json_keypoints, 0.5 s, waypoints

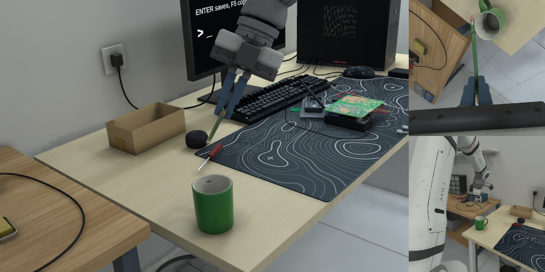R 237 569 265, -23 45 -86, -15 -89 -42, 5. Camera -456 600 528, 91 1 -40, -3 -100 -8
{"arm": {"points": [264.7, 515.3, 368.9, 239.4, 580.6, 270.7, 235.5, 558.1, 260.0]}}

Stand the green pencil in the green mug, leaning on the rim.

{"arm": {"points": [283.1, 519.8, 328.9, 233.6, 585.6, 241.0, 225.8, 568.2, 234.7]}}
